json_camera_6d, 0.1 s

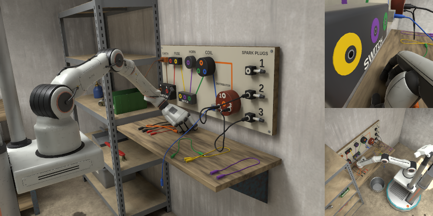R 162 119 1655, 51 71 49, 54 18 -82, 24, tips 24 35 155, 24 98 156, 9 62 105, -14 57 94, -31 56 84. Base. Camera 1315, -7 -96 -26
{"arm": {"position": [0.162, 0.119, 1.655], "rotation": [0.670, -0.684, 0.289, 0.541, 0.182, -0.821], "gripper": 0.024, "thumb": [0.024, 0.035, 0.155], "index": [0.024, 0.098, 0.156], "middle": [0.009, 0.062, 0.105], "ring": [-0.014, 0.057, 0.094], "little": [-0.031, 0.056, 0.084]}, "base": [0.000, 0.000, 0.000]}

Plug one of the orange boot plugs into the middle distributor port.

{"arm": {"position": [0.144, 0.118, 1.660], "rotation": [0.669, -0.685, 0.288, 0.540, 0.183, -0.822], "gripper": 0.024, "thumb": [0.024, 0.036, 0.155], "index": [0.023, 0.098, 0.156], "middle": [0.009, 0.062, 0.105], "ring": [-0.014, 0.057, 0.094], "little": [-0.031, 0.056, 0.084]}, "base": [0.000, 0.000, 0.000]}
